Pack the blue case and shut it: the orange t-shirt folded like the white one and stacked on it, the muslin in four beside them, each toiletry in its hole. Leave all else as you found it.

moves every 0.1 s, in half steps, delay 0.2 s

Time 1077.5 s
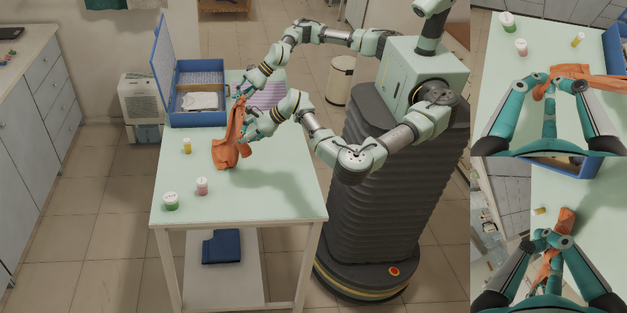C542 R500708568433571477574561471020t500510640i501481640m524507634e572669644 L506708505430571509459450576000t500509647i508496648m494500648e581677439

R557532507505500492500 L556532497498498492500e511518490
R555530506505500489500 L555530499498498492500e509518494
R555528506505500489500 L555528499499498490500
R552528507504500490500 L555528499499498490500
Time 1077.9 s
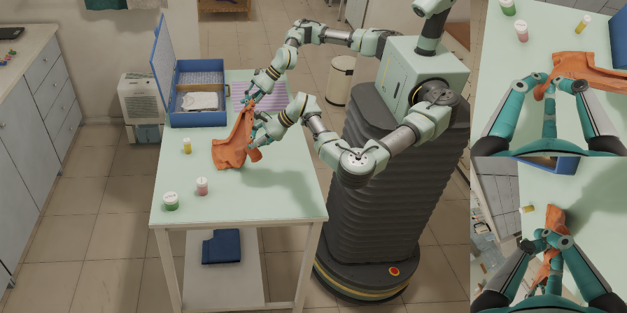C542 R509714568436574479577558472020t500510640i501481640m524507634e573670646 L514714505434574509457453577000t500509647i508496648m494500648e583679437

R552528507505500492500 L553526498497498489500
R552526507505500492500 L552524500
R551524506505500492500 L550522498498500492500
R550522507504500493500 L549522500498500492500
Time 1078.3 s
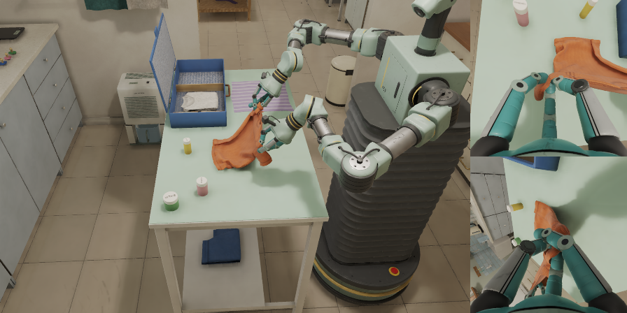C542 R518719569441578480580554473020t500510640i501481640m524507634e574671647 L523719505438578508454455577000t500509647i508496648m494500648e584681435

R548522506504500493500 L548520499498498492500
R548520506504500493500 L546520498497498493500
R546518505503500492500 L545518500499498494500
R546518505503500492500 L545518500499498494500
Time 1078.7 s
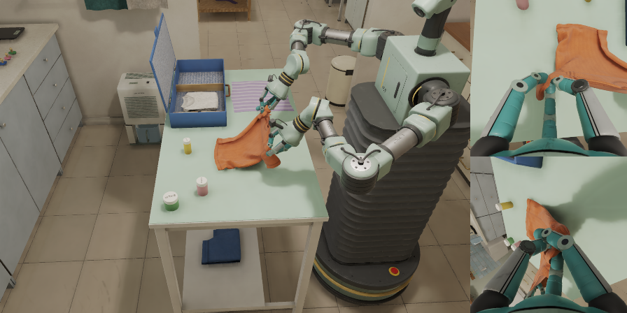C542 R525723569444580481582551474020t500510640i501481640m524507634e575672648 L531723506442581508452458577000t500509647i508496648m494500648e585681434

R543516506504500493500 L543516499500498493500
R541516507504500493500 L543514499
R541514507 L540514497499498494500
R539514505503500495500 L539514498499498494500
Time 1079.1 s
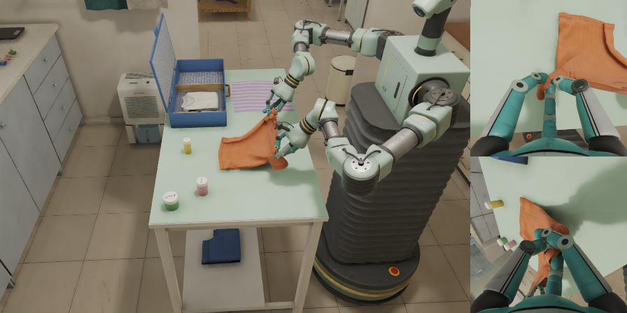C542 R532726569447583482584548474020t500510640i501481640m524507634e575672649 L538726506444583507451460577000t500509647i508496648m494500648e586682434

R539512505503500495500 L536512499499498494500
R536512506503500495500 L536512499499500494500
R535510505503500495500 L533510500499500494500
R532510506503500495500 L532510498
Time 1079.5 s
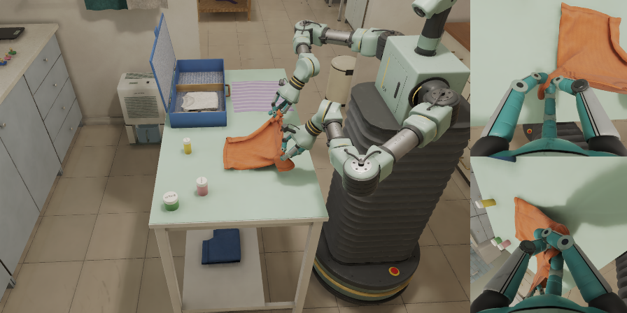C542 R538728570449584483585546475020t500510640i501481640m524507634e575673649 L544728507447584507449462577000t500509647i508496648m494500648e586682434

R530508505 L530508497499498494500
R527508505502498497500 L527506498
L520504498
R512502503
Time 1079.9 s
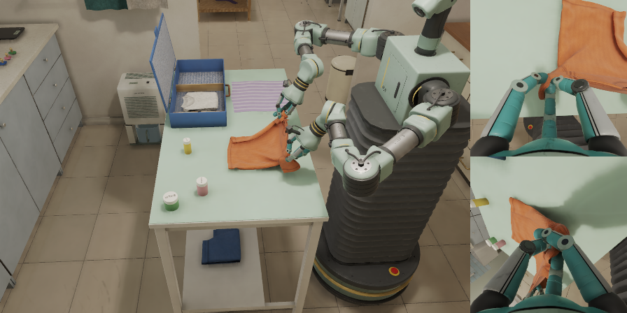C542 R543730570451586484586544475020t500510640i501481640m524507634e575673649 L549730507449586507449463578000t500509647i508496648m494500648e586682433

hold
hold
hold
hold
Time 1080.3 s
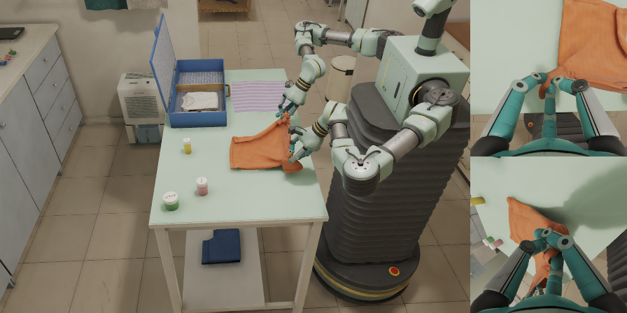C542 R546731570452586484587543476020t500510640i501481640m524507635e576673649 L551731507450587507448464578000t500509647i508496648m494500648e586682434

R502498504
hold
R504498505 L505498496
R511502505501500498500 L511500497
R523504505502500497500 L522504499
R536508506 L533506500
R545510507503500495500 L541510502
R545510507 L542510500
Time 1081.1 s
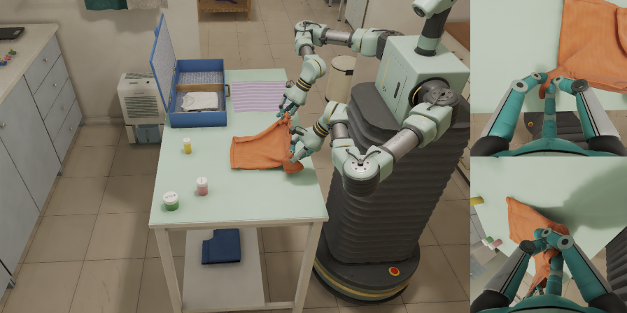C542 R547731570453587484587543475020t500510640i501481640m524507635e576674649 L552731507450587507448464578000t500509647i508496648m494500648e586682434

R541508507 L538508503
R527506505504500498500 L526504500
R517502503
hold
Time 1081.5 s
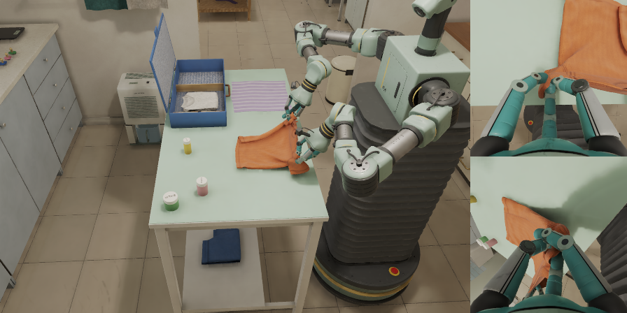C542 R553733571455588485588541475020t500510640i501481640m524507635e576674649 L558733508450586507448464578000t500509647i508496648m494500648e586683434

hold
hold
hold
hold
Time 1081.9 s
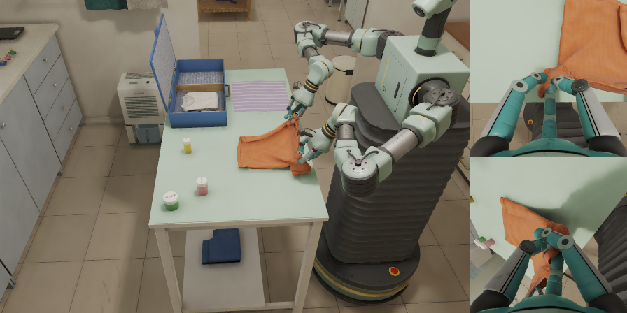C542 R555734571455588485588541476020t500510640i501481640m524507635e575674649 L560734508450587507448464578000t500509647i508496648m494500648e586684434

Ri481506491m495485498
Rt500498500i486509495m490488502
Rt500472508i509518505m468503512
Rt500439509i537537508m440519514
Rt500437506i544542507m432522512
Rt500458499i535532501m450517502
Rt500483496i521519497m473510497
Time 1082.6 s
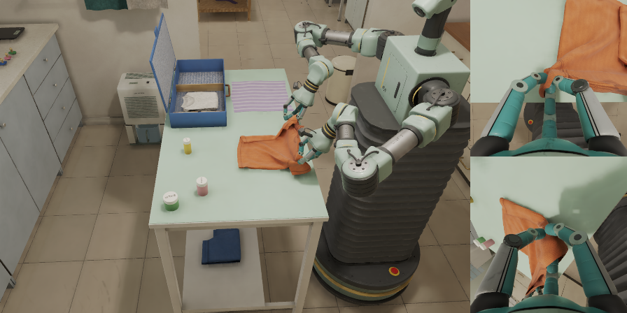C542 R555734571455588486588541476032t500470650i522503648m486516648e575674649 L559734507450587506448465578000t500508647i508495648m494500648e586683434

R503498499t500495499i509510498m489504498
Rt500497500
Rt500499500
hold
